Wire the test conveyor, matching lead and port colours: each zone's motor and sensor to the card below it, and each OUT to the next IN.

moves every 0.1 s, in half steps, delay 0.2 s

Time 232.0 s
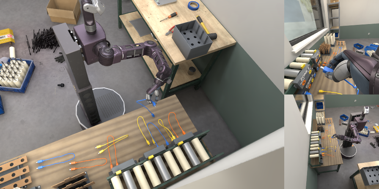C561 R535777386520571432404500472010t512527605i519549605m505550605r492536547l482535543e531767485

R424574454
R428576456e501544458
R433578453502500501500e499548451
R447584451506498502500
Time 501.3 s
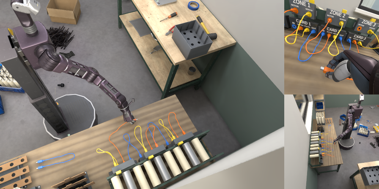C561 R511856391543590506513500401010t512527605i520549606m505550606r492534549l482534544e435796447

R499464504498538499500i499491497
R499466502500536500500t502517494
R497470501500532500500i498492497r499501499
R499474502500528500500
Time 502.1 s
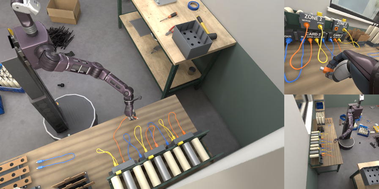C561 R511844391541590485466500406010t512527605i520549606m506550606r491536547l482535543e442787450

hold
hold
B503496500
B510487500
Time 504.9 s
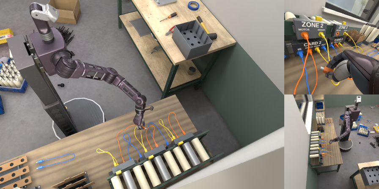C561 R523839368536590477445500417010t513527605i520549606m506550606r491536547l482535543e467787439

R424480423498532499500t502517494m499492496
R426480423500532500500
R425480425499532502500
R431480423499534502500
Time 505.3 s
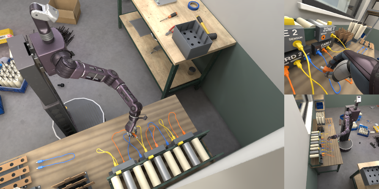C561 R510836354531590469429501430010t514527605i520549606m506550606r491536547l482535543e468788436

R449482418500534500500
R475486416500532500500
R501492420500526500500
R518496432500516500500e523466409
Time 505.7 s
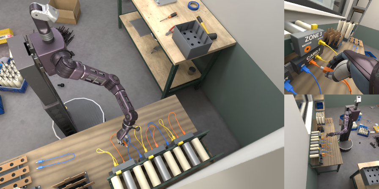C561 R496832338523590463415500448010t514527605i520549606m506550605r491536547l482535543e471787425

R523496449e517468428
R517496466500502500500t501519493i498490496
R508498482t501517495i498491497
R502498494t501517494
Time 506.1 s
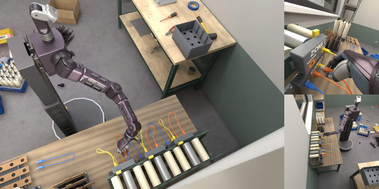C561 R499832322517590461408500460010t514527605i520549606m506550605r491536547l482535543e475781405

Rm499492497
hold
hold
hold
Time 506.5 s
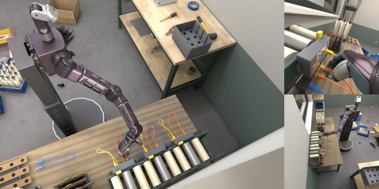C561 R499831321517590461408500460010t513527605i520549606m506550606r491536547l482535543e475780403

R500498494
R502498488502500501500
R502498486
R504498489
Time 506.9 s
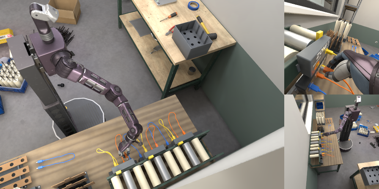C561 R500831320517590461408500460010t513527605i520549606m506550606r491536547l482535543e475780403

R502498492
R502498494
hold
hold
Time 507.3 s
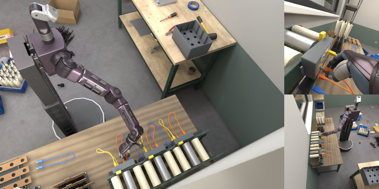C561 R501832318517591462408500460010t513527605i520549606m506550606r491536547l482535543e475779399

hold
hold
R503500497t502521492i498489496m499490495
R506500494
R509500490t502523491i498488495m499489494
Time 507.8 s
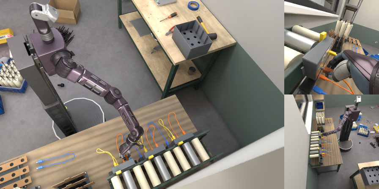C561 R501832317517591462408500460010t513527605i520549606m506550606r491536547l482535543e475779398

R510500489t502525489i498486494m499488494
R511500487t503528488i498485494m499487494
R511500487t504529487i497484493m499487493
R510502489t504528487m500486493
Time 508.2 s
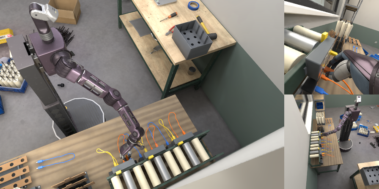C561 R502832316516591462408500461009t512528605i520550606m505549605r491536547l482535543e475777394

R511502493
R509502492
hold
hold
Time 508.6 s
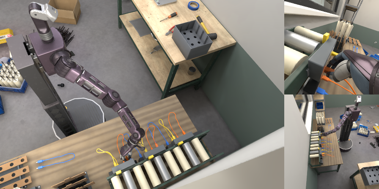C561 R502831315516591462408500461009t510529604i520550606m505551606r491536547l482535543e474776390

R506502500t504521492i498488496m499488495
R503502505t501507498i499496499m500496499
R503502505t500499500i500501500m500501500
R503500505t500497500i500503500m500503500
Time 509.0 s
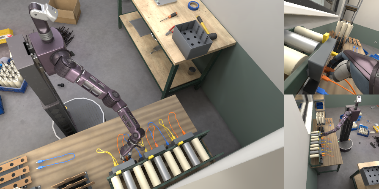C561 R502831315516591462408500461009t510529604i520550606m505551606r491536547l482535543e474776391

R501488509t500495500i500504500m500504500
R497474516500502500500t501494500i500505499m500504499r500500503l500499503
R486468536498508499500t502496500m500503499r500499503e521492551
R474472553498516499500i500502499r500498506l501498505e526484567
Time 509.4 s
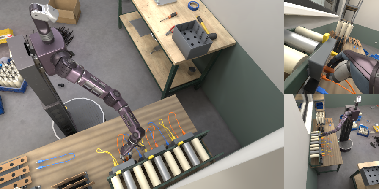C561 R503830315517591462408500460018t510525604i520555606m505556606r491536547l482535543e475777394

R463484576500524500500i500499500m500499500r500500503l500500503e529474579
R456494589500532500500t501500500i500499500r500500503l500500503e525466578
R454500596500536500500e520466576
R452500596499538502500r500500502e515464570
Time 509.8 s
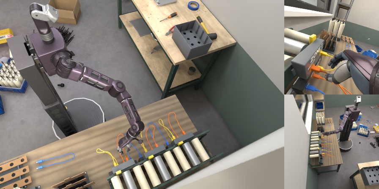C561 R498826327512591460404501472022t512522604i520557605m505557605r491535552l482533547e480774407

R458500585501534503500l501500501e514460553
R464500572501528503500e509466543
R471500556500522500500r500500501e505478531
R478500541500516500500l500499501e501484521
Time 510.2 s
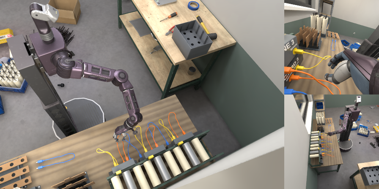C561 R489826345502591458400501496021t512522604i520556605m505556605r491535554l482534549e484766422

R486500523r500499501e501490511
Re502496501
hold
R500498500500502500500
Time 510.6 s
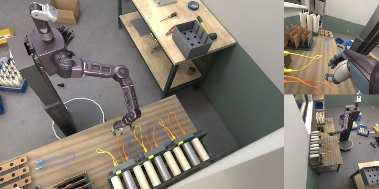C561 R485826352498591458400500505021t512522604i520556605m505556605r491534555l482533550e485762428

hold
R497498501
hold
B500500499
B498500492
B495499480
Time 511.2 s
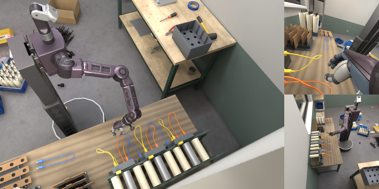C561 R485826352498591458400500505021t512522604i520556605m505556605r491534555l482533550e485762428

B491499464
B488498450
B486498438
B484498431
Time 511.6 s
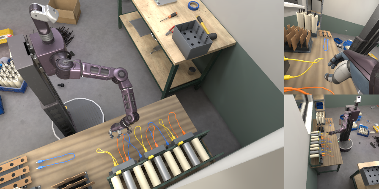C561 R479826346496591458401500511021t512522604i520556605m505556605r491534555l482533550e483762421

B482499425
B482498424
B483498425
B484498431
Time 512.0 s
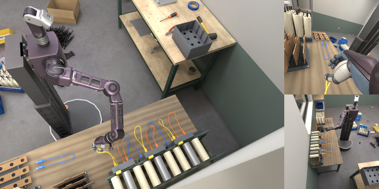C561 R454826324488591460404500529021t512522604i520556605m505556605r491534555l482533550e471762397

B485499438
B488499450
B492499463
B495499478
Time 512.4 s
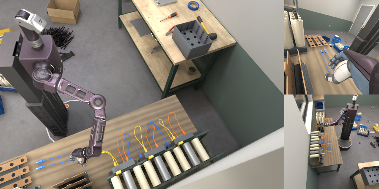C561 R422826307480591463412500548021t512522604i520556605m505556605r491534555l482533550e455762375

hold
hold
hold
hold
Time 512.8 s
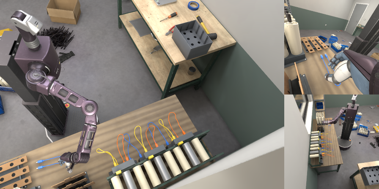C561 R410826302477591465416500555021t512522604i520556605m505556605r491534555l482533550e448762368

hold
hold
R499506502e499508497
R499522502e499524497
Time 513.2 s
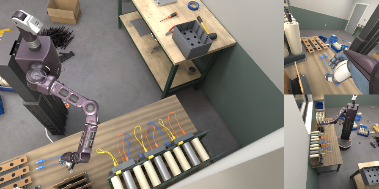C561 R411826302477591465416500554021t512522604i520556605m505556605r491534555l482533550e448762368

R499538502e499540497
R499550502e499550497
R499554502e497552497
R497550501e497550497
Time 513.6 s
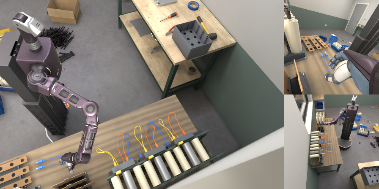C561 R411831302477591465416500554021t512522604i520556605m505556605r491534555l482533550e448766368

R497540501e499544497
R499528504e502536501
hold
hold
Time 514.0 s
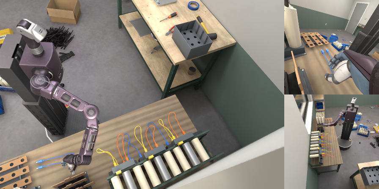C561 R410841302477591465416500554021t512522604i520556605m505556605r491534555l482533550e447776368

R497498501
R497500501
hold
hold
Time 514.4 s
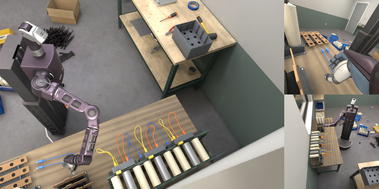C561 R411842303477591465416500554021t512522604i520556605m505556605r491534555l482533550e448778368

R492502504500502500500
R484506510500506500500
R465510518500512500500
R445514526500518500500
R426516533500522500500
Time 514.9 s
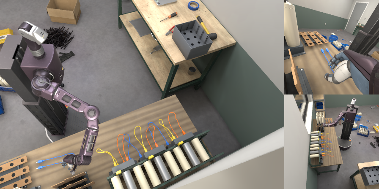C561 R409843304476591465418500557021t512522604i520556605m505556605r491534555l482533550e447779368

R414518539499526502500
R408520544499528502500
R406520543500530500500
R409520542500528500500
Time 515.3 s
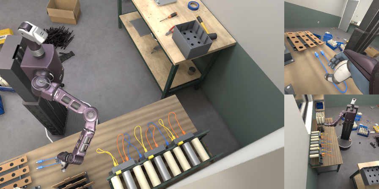C561 R396847309472591469426500567021t512522604i520556605m505556605r491534555l482533550e446781366

R411518540500528500500
R422522532499524502500
R435528519500518500500
R452530505
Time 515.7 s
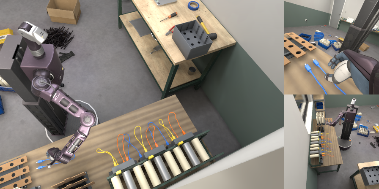C561 R377851318466590475441500581021t512522604i520556605m505556605r491534555l482533550e442785361

R465528497500504500500
R482520496
hold
R500500500
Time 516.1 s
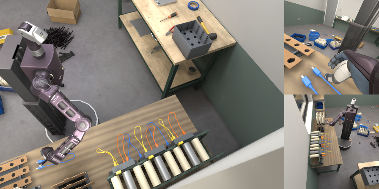C561 R365858320463590478448500586021t512522604i520556605m505556605r491534555l482533550e435790355

hold
hold
R490506497t500499500i500501500m500501500
R482514492
R471522484
